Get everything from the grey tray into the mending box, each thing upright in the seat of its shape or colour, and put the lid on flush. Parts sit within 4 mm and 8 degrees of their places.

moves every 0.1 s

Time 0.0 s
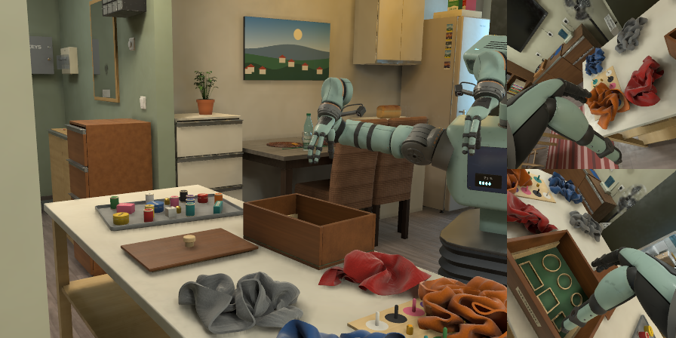C510 R550553590500600500442500419081t513490603i518589604m503590605e571542675 L625538529500600500558500581080t513510603i518411604m503410605e700488505

R502498500 L502499500
B500497499
B500491498
R500499502 B499482496
L498498503 B499473494
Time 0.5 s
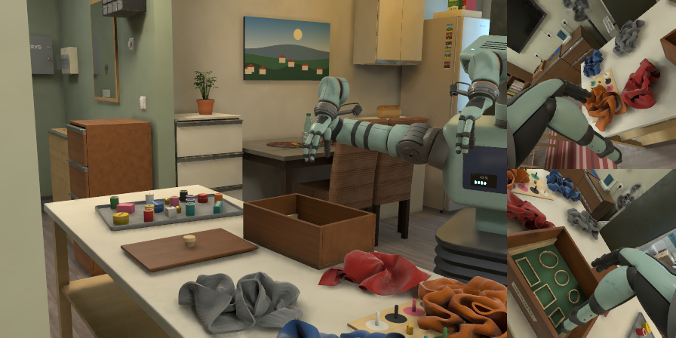C510 R546553594500600500441500419081t513490603i518589604m503590605e568542678 L621538532500600500559500581080t513510603i518411604m503410605e696488507

B499465492
B499457491
B498450489
B497445487
B497440486
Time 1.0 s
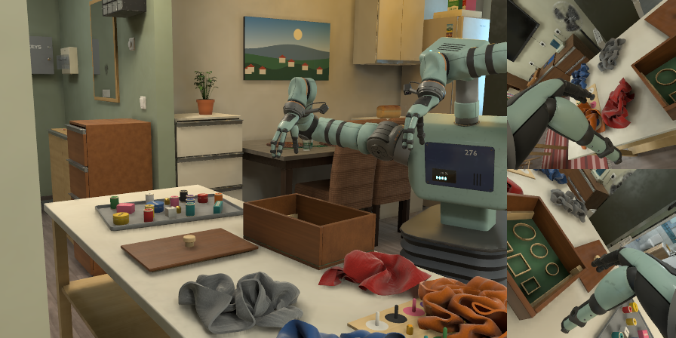C510 R524553617500600500437500422081t513490603i518589604m503590605e552542698 L596538552500600500562500578080t513510603i518411604m503410605e673488523

B498436486
B498433485
R500499500 B497432485
B497432485
B497433485
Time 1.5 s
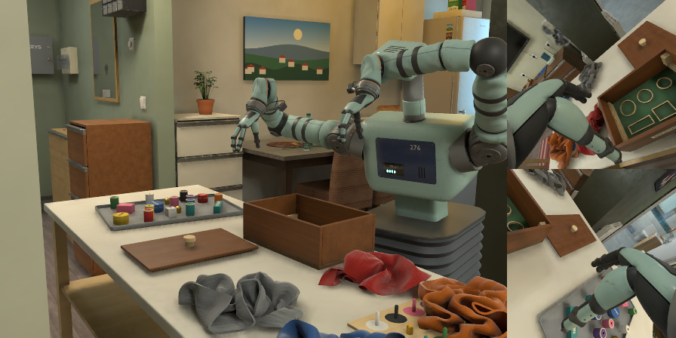C510 R496554650500600500433500426081t513490603i518589604m503590605e529542729 L563538581500600500567500574080t513510603i518411604m503410605e639488547

B497435485
B498439486
B498444488
B498450489
B498457490
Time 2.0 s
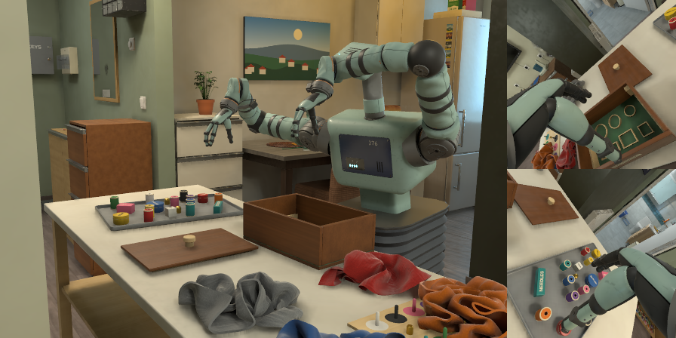C510 R473554679500600500430500429081t513490603i518589604m503590605e509542757 L538538607500600500570500571080t513510603i518411604m503410605e611488570

B499464492
B499472494
B499481496
B500490498
hold
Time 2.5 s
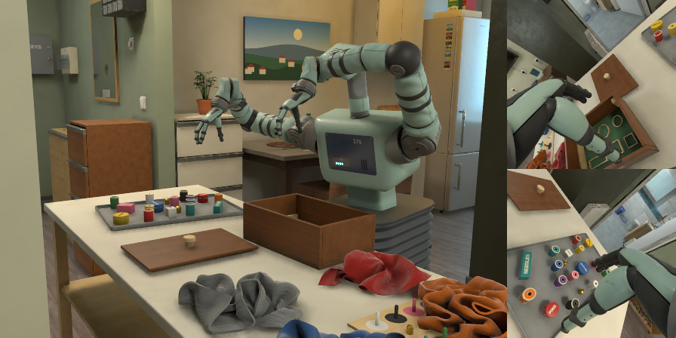C510 R466554690500600500428500430081t513490603i518589604m503590605e502542769 L529538617500600500571500570080t513510603i518411604m503410605e600488579

hold
hold
hold
hold
hold
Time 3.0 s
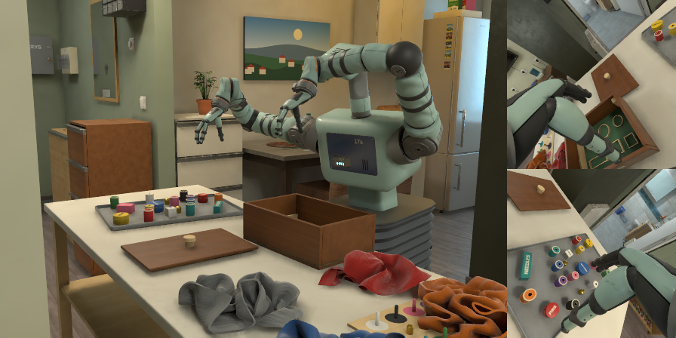C510 R466553690500600500428500430081t513490603i518589604m503590605e502542769 L529538617500600500571500570080t513510603i518411604m503410605e599488580

hold
hold
hold
hold
L505499492500499500500
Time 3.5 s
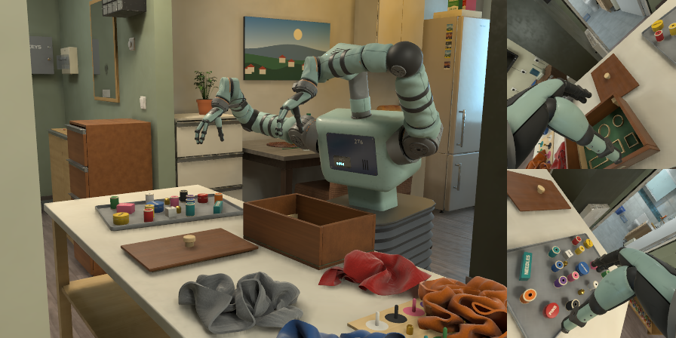C510 R466553689500600500428500430081t513490603i518589604m503590605e502542769 L529538616500600500571500570080t513510603i518411604m503410605e600488580

L511499482
L517498470500498500500
L522498461500497500500
L524499457500496500500
L525498457500496500500
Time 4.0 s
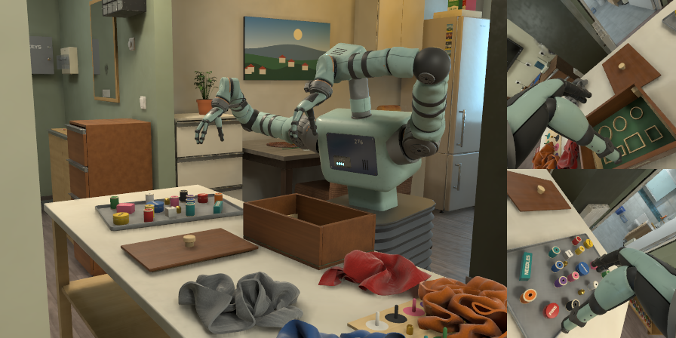C510 R466553689500600500428500430081t513490603i518589604m503590605e502542769 L539538596500600501568500574080t513510603i518411604m503410605e613492569

L525498457499496500500
L525499456499496500500
L525499456500496499500
L525499456500496499500
L526499457499496500500
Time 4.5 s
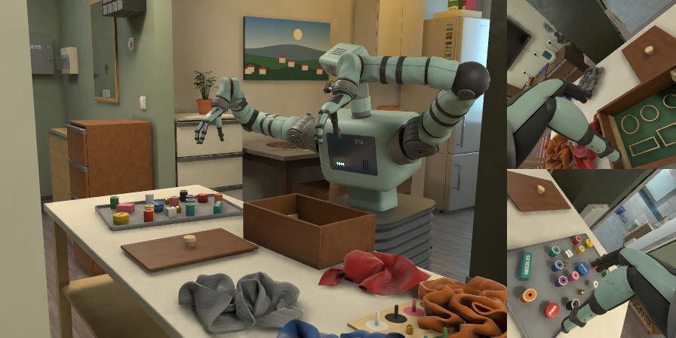C510 R466553689500600500428500430081t513490603i518589604m503590605e502542769 L552538572500600501562500578080t513510603i518411604m503410605e634501560

L526499457499496500500
L526499457500496500500
L526499457500496500500
L526500458499496500500
L526501458499496500500
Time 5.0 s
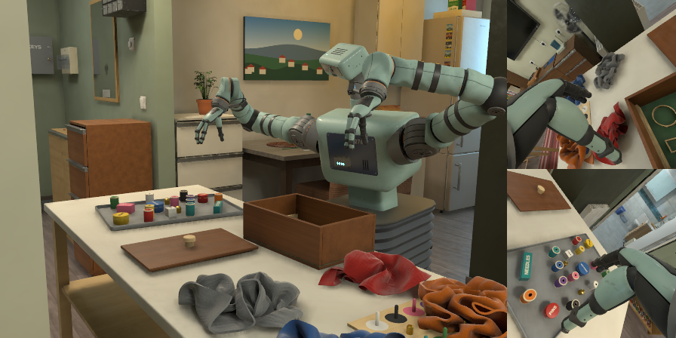C510 R466553689500600500428500430081t513490603i518589604m503590605e502542769 L566538548499600500556500583080t513510603i518411604m503410605e651510559

L527502458499496499500
L527504458499496499500
L526507459499496500500
L524510463499496500500
L518512474
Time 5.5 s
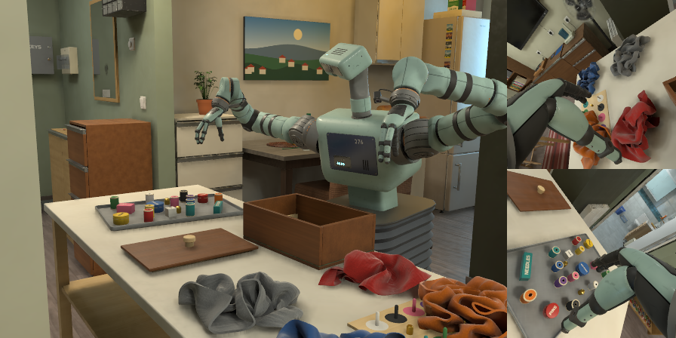C510 R466553689500600500428500430081t513490603i518589604m503590605e502542769 L579543525500600500550500586080t513510603i518411604m503410605e661517560

L511512485500499500500
L505507494
hold
hold
hold
hold
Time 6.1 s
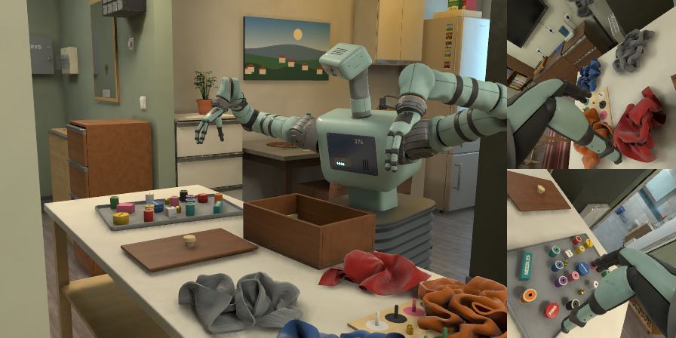C510 R466553689500600500428500430081t513490603i518589604m503590605e502542769 L581546523500600500550500587080t513510603i518411604m503410605e663518561

hold
L501498501
L501497501
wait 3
R501499500
R502500497500499500500
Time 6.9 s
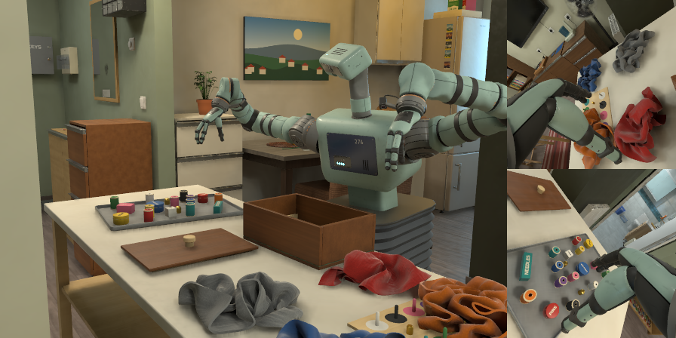C510 R466554689500600500428500430081t513490603i518589604m503590605e502542769 L581545523500600500550500587080t513510603i518411604m503410605e663518561

R503502493500497499500
R504504487501496499500e491499492
R506505482501494499500e488498488
R507507478501493499500e488494487
R508509476502492499500e487492485
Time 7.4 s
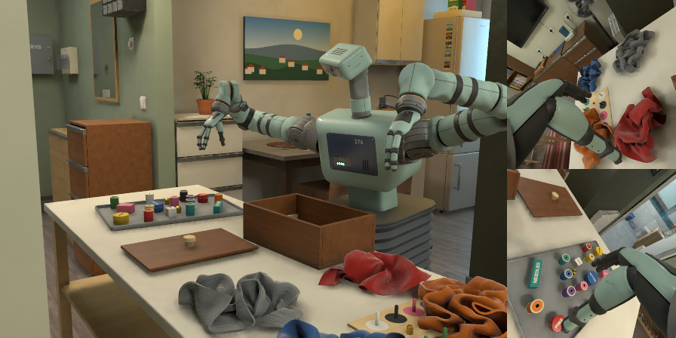C510 R469557679502600503436504423081t513490603i518589604m503590605e497540765 L580545523500600500550500587080t513510603i518411604m503410605e663518561

R510510475502491499500e488488484
R511511475503491499500e488486483
R510511477504492500500e489484482
R508510480504493501500e492480483
R505510485504494502500e496478485
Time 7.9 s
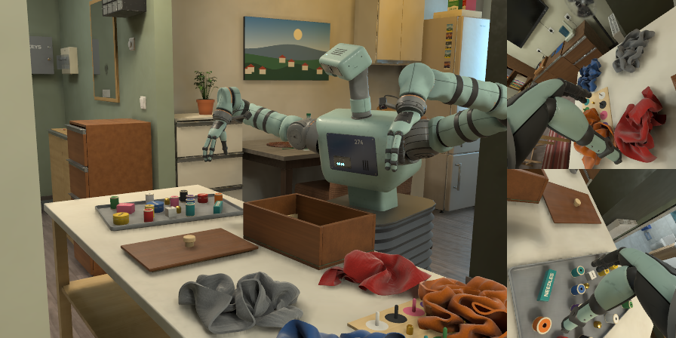C510 R473564667501599511448511415081t513490603i518589604m503590605e491532755 L581545523500600500550500587080t513510603i518411604m503410605e663518561

R502508492505496503500e500475489
R498507498504498503500e504475492
R493504505503501503500e510474496
R489503512503504503500e513475501
R486500518501506503500e517477505
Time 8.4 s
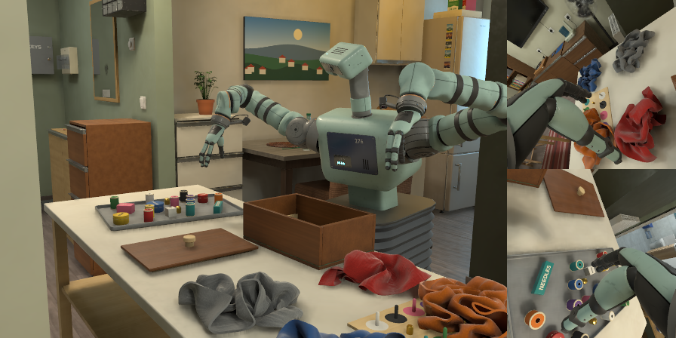C510 R469568668496598519447514417081t513490603i518589604m503590605e495517752 L581546523500600500550500587080t513510603i518411604m503410605e664517561

R484499523500507502500e519484509 L501499501
R484497526499508502500e520488512
R485497528497510502500e520493514
R487497529495510501500e519497516
R490499528494509500500e518501516
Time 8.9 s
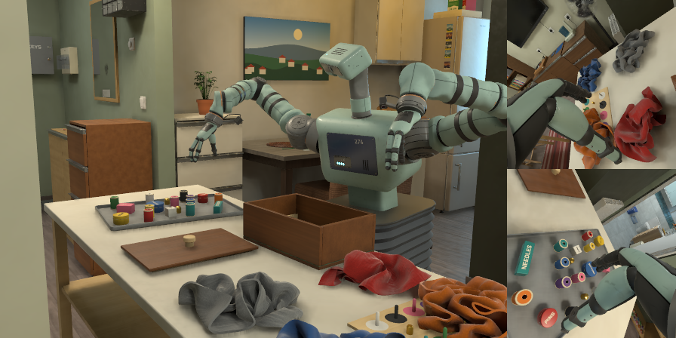C510 R461567682497599513433507426081t513490603i518589604m503590605e507510760 L581545523500600500550500587080t513510603i518411604m503410605e664518561

R492500526494509499500e517504515
R493501522494508499500e514506513
R495502518494507499500e512507511
R497502515495506499500e510507509
R499501512496504499500e507506507
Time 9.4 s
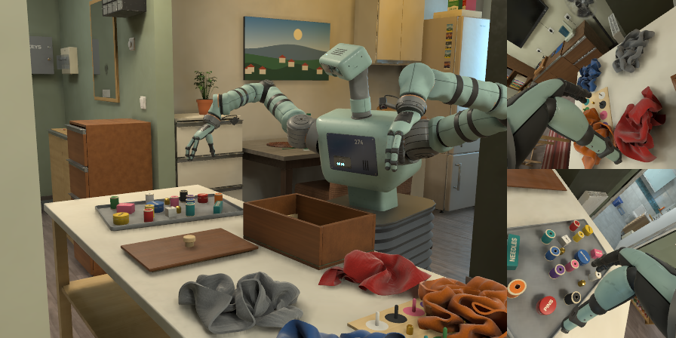C510 R458568692500600502424501435081t513490603i518589604m503590605e516513767 L581546523500600500550500587080t513510603i518411604m503410605e663518561

R500500508497503500500e504504505
R500500505499502500500e501502502
hold
hold
hold
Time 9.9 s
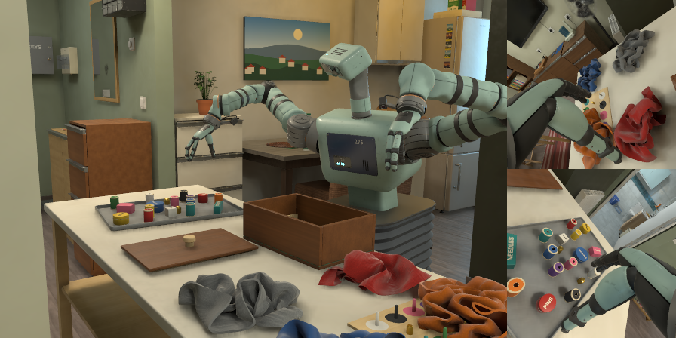C510 R457569694500600500422500437081t513490603i518589604m503590605e518514768 L581546523500600500550500587080t513510603i518411604m503410605e663518561

hold
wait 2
R502498501
R502497501
hold
hold
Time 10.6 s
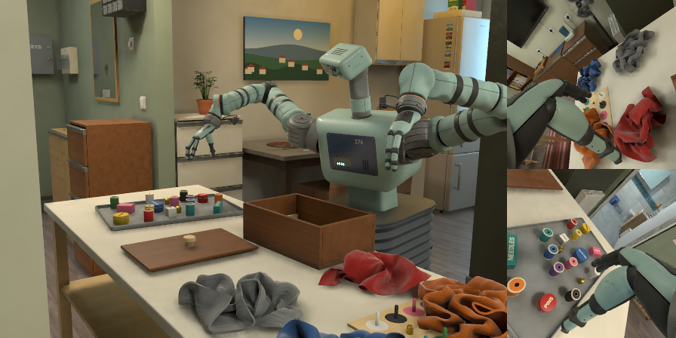C510 R458568694500600500422500437081t513490603i518589604m503590605e518514769 L581545523500600500550500587080t513510603i518411604m503410605e663518561

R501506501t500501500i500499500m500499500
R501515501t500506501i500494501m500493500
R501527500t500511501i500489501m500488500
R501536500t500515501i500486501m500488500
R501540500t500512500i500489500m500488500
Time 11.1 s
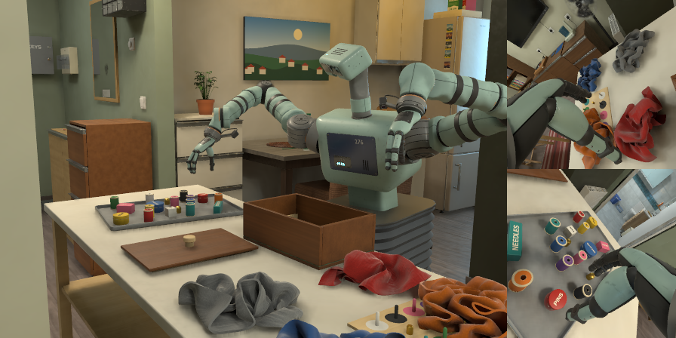C510 R458582694500600500422500437061t513502605i518576606m503577605e515514767 L581546523500600500550500587080t513510603i518411604m503410605e663518561

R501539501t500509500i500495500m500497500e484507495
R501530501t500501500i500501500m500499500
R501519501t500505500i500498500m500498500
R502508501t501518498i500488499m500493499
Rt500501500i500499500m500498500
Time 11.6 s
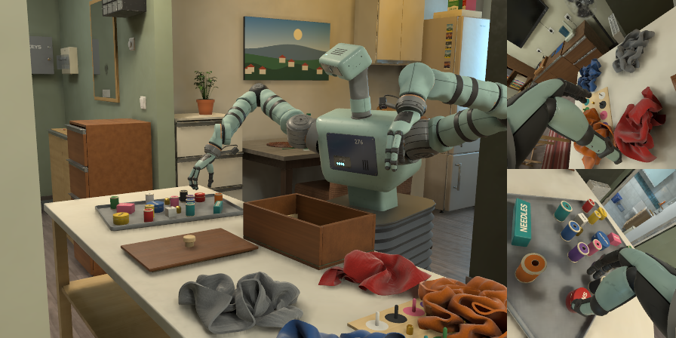C510 R458595694500600500423500437040t513516604i518567605m503570605e510516765 L581545523500600500550500587080t513510603i518411604m503410605e663518561

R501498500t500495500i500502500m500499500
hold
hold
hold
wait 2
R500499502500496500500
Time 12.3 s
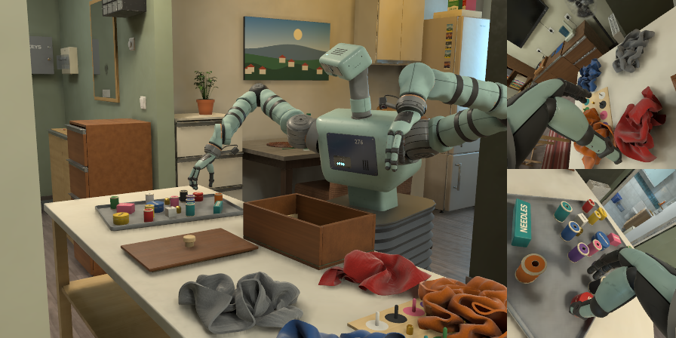C510 R458595694500600500423500437051t513508604i518571605m503571605e510517765 L581545523500600500550500587080t513510603i518411604m503410605e663518561

R498499503500493500500
R496499505500489500500
R496499507500484500500
R495498508500482500500
R494498508500482500500
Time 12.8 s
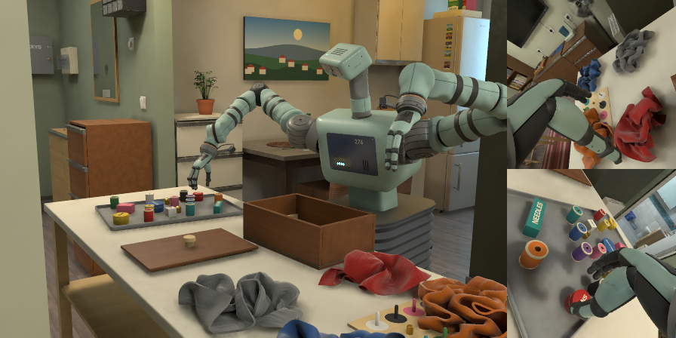C510 R456595696500600500440500420051t513508604i518571605m503571605e510516765 L581545523500600500550500587080t513510603i518411604m503410605e663518561

R494499507500482500500
R495499506499483500500
R497498505499487500500
R499498504500491500500
R500498502500495500500
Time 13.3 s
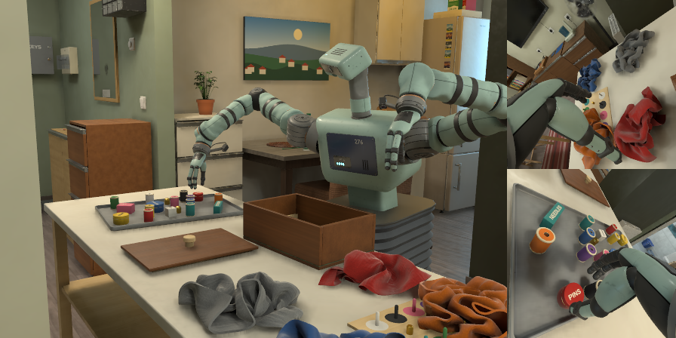C510 R453595699500600500464500407051t513508604i518571605m503571605e509521767 L581545523500600500550500587080t513510603i518411604m503410605e663518561

hold
hold
R501502502501500501500
R501506503
R501510502
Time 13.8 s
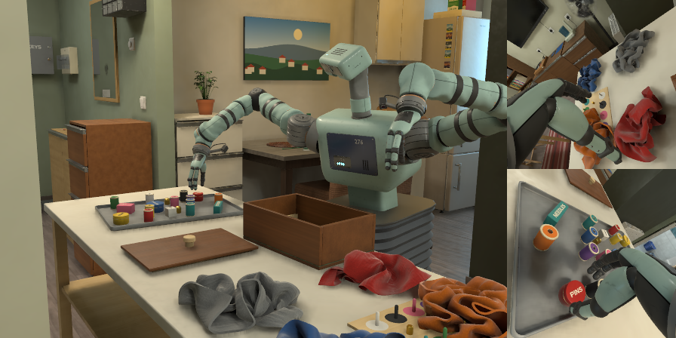C510 R453596700500600500465500406051t513508604i518571605m503571605e509521766 L581545523500600500550500587080t513510603i518411604m503410605e663518561

R501512500500501500500
R501512500
R501511501t500503500i500498500m500497500
R500508501t500505500i500496500m500495500
R500505501t500505500i500495500m500495500
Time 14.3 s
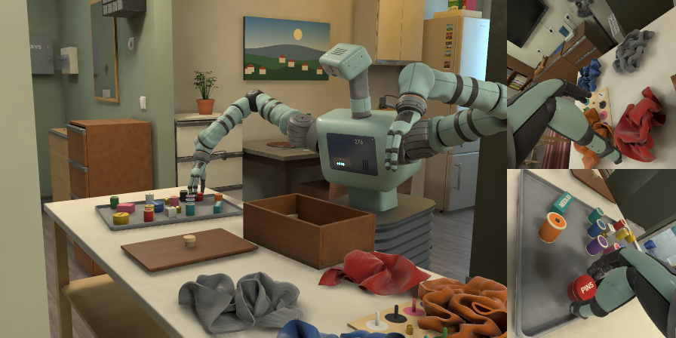C510 R453603700500600500464500407047t513510604i518569605m504568605e506522765 L581545523500600500550500587080t513510603i518411604m503410605e663518561

Rt500505500i500495500m500495500
R501499500t500504500i500495500m500495500
Rt500504500i500495500m500495500
Rt500504500i500495500m500495500
Rt500504500i500494500m500495500
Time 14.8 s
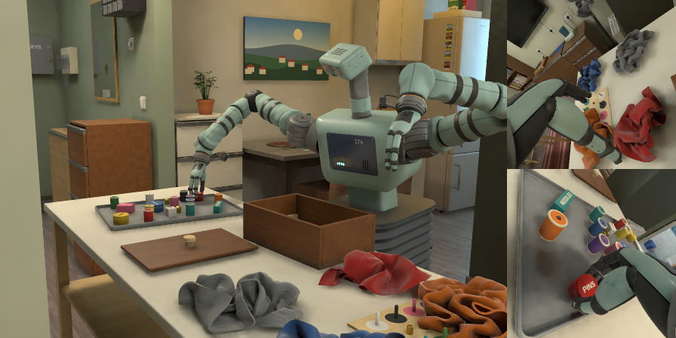C510 R453604700500600500464500407034t513515605i518562606m504561605e505522765 L581545523500600500550500587080t513510603i518411604m503410605e663518561

Rt500502500i500498500m500499500
R501497501t500509499i500495499m500498499
R501490500t501515497i500492498m500497499
R502480499t501517496i500490497m500495498
R504468496500499500500t501518496i499488497m500493498
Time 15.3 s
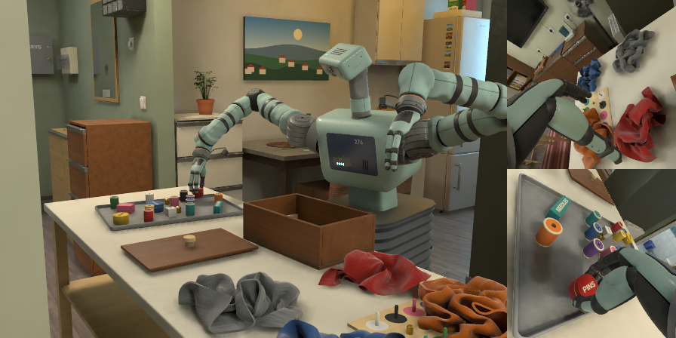C510 R453598699500600501465500406031t513517604i518561605m503561605e507521766 L581545523500600500550500587080t513510603i518411604m503410605e663518561

R507458491e511497506
R511455484500498500500
R515457476500497500500
R519463469500496500500
R522469464500496500500
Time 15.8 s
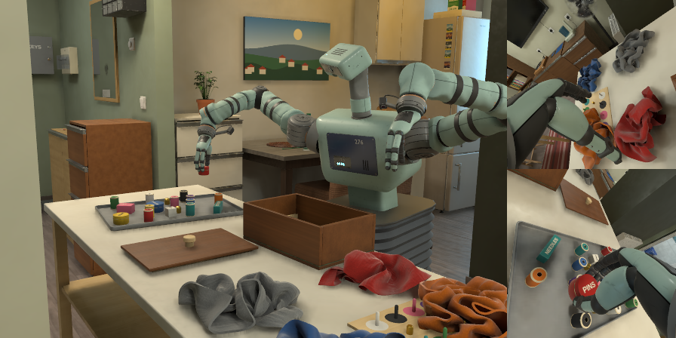C510 R461576686499600501469501405031t513517605i517560605m503560605e510519767 L581545523500600500550500587080t513510603i518411604m503410605e663518561

R525476460499496499500
R526482458499495499500
R526486457499495500500
R527490456499495500500
R528494455499495500500
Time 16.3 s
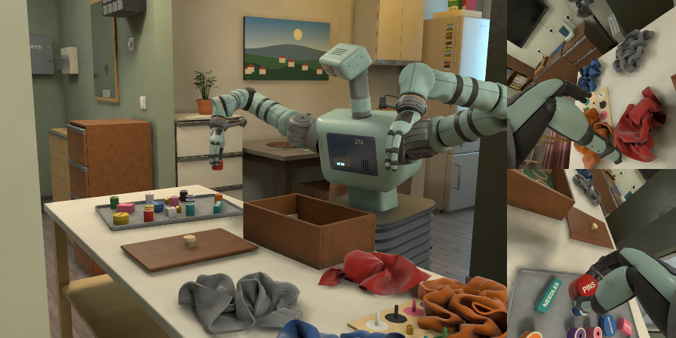C510 R475569662499600501478501402031t513517605i517560605m503560605e498520758 L581545523500600500550500587080t513510603i518411604m503410605e663518561

R527496455499495500500
R527497456499494499500
R528498456499494499500e470508456
R528499456499495500500
R528498455499495500500
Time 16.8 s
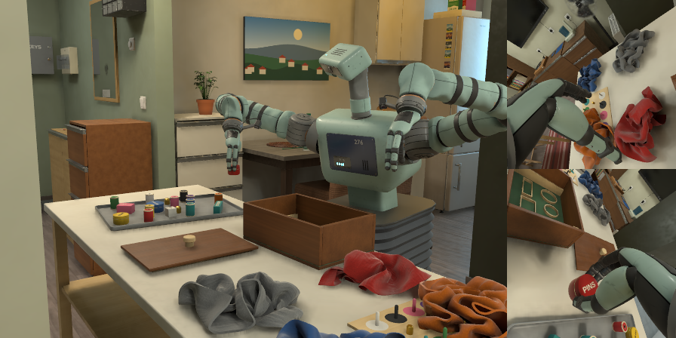C510 R489568637500600501488501401031t513517605i517560605m503560605e480525735 L581546523500600500550500587080t513510603i518411604m503410605e664518561

R528498455499495500500
R527499456499495500500
R527500456499495500500
R527501456499495500500
R527502456499495500500
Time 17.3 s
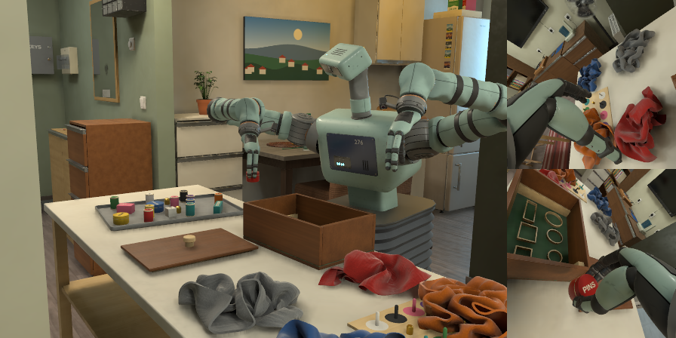C510 R504569611500600500498500400031t513517605i517560605m503560605e473528705 L581546523500600500550500587080t513510603i518411604m503410605e664518561

R526505456499495500500
R526512458499495500500
R524518460499495500500
R520527466499496500500
R516536473499497500500
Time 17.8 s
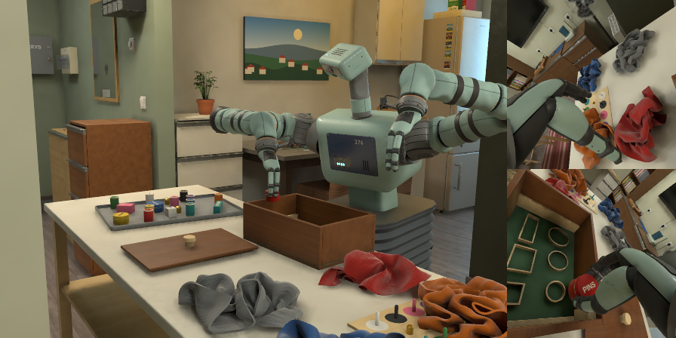C510 R517579588500600501507501400031t513517605i517560605m503560605e478534678 L581546522500600500550500587080t513510603i518411604m503410605e664518561

R509542484
R503544495
R500535501e501521498
R499523502
R499510502
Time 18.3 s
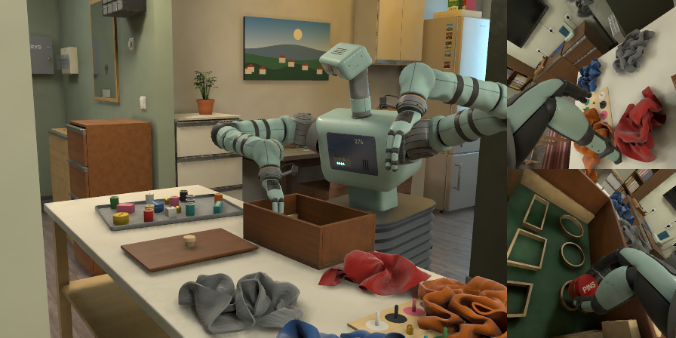C510 R519598585500600500507500400031t513517605i517560605m503560605e479546673 L581546523500600500550500587080t513510603i518411604m503410605e664518561

hold
R500499501
hold
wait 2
R499498502
hold
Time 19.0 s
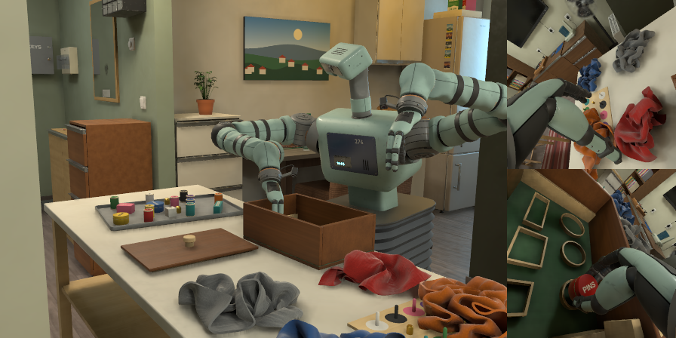C510 R518598585500600500507500400031t513517605i517560605m503560605e479547673 L581546523500600500550500587080t513510603i518411604m503410605e664518561

hold
hold
R500500502
R500502503501500501500
R500505502
R500506501
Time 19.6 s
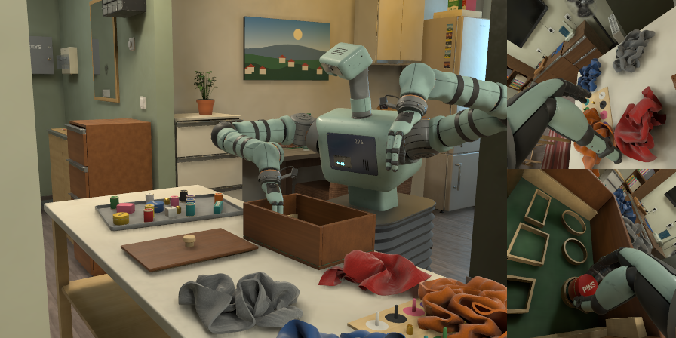C510 R518600586499600501507501400031t513517605i517560605m503560605e479548673 L581546523500600500550500587080t513510603i518411604m503410605e664518561

R500506501
R500505502
R500502502
hold
hold
Rt500509498i500494499m500497499
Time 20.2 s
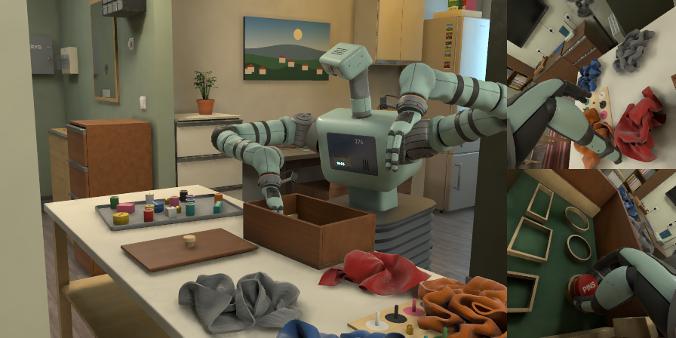C510 R518602586499600501507501400031t513517605i517560605m503560605e480549673 L581546523500600500550500587080t513510603i518411604m503410605e664518561

Rt500501500i500499500m500499500
Rt500499500i500501500m500501500
Rt500499500i500502500m500502500
Rt500498500i500502500m500503500
Rt500498500i500503500m500503500
R500499501t500494500i500506500m500507500
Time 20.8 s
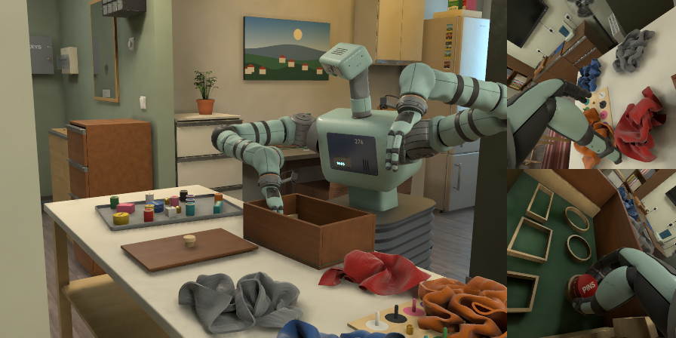C510 R518602586499600501507501400037t513513605i518563605m503563605e480549673 L581546523500600500550500587080t513510603i518411604m503410605e664518561

Rt500496500
hold
hold
Ri500501500m501500500
hold
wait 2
